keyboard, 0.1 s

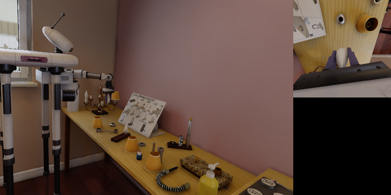R -332 410 1810, 1 100 2, -64 2 -77, 33. Base. Camera 637, 2 19 98, 100 -9 0

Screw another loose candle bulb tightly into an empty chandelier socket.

> a10 r4 w20 q4 x3
